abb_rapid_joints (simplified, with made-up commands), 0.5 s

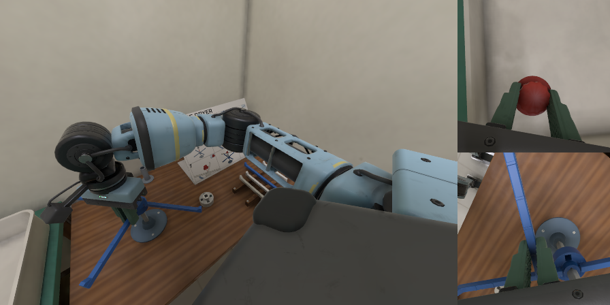R joints 115 23 -80 96 -89 96 -50, 495 -60 936, -5 7 -100, 83 55 0, 9. L joints 123 74 -93 101 -89 66 0, 554 417 935, 37 -18 -91, -45 -89 -1, 34. Torso joints 381. Base. Head -50 38. Camera 179 -66 1296, 51 -60 -61, -76 -65 0
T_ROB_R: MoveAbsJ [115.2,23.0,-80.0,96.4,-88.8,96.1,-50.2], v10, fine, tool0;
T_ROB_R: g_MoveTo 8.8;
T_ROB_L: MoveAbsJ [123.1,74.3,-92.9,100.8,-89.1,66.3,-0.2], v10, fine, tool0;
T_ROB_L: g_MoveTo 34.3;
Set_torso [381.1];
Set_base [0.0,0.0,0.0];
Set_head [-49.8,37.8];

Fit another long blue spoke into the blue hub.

T_ROB_R: MoveAbsJ [114.9,16.1,-81.1,84.6,-90.8,94.8,-55.3], v100, fine, tool0;
T_ROB_R: g_MoveTo 0.0;
T_ROB_L: MoveAbsJ [123.1,74.3,-92.9,100.8,-89.1,66.4,-0.2], v10, fine, tool0;
T_ROB_L: g_MoveTo 21.9;
